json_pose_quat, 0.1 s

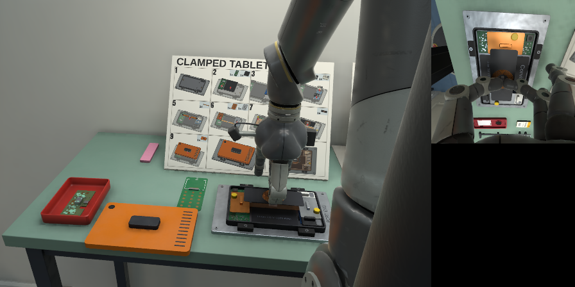R 434 -124 52, 0 0 -100, 89 -46 0, 0, tips 0 -13 158, 30 95 176, 0 9 160, -30 95 176. Base. Camera -76 219 476, 82 -33 -46, -37 -93 2
{"arm": {"position": [0.434, -0.124, 0.052], "rotation": [0.002, -0.853, -0.521, -0.001], "gripper": 0.000, "thumb": [0.000, -0.013, 0.158], "index": [0.030, 0.095, 0.176], "middle": [0.000, 0.009, 0.160], "ring": [-0.030, 0.095, 0.176]}, "base": [0.000, 0.000, 0.000]}

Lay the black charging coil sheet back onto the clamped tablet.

{"arm": {"position": [0.435, -0.128, 0.046], "rotation": [0.000, -0.852, -0.524, -0.001], "thumb": [0.000, -0.006, 0.154], "middle": [0.000, -0.002, 0.154]}}
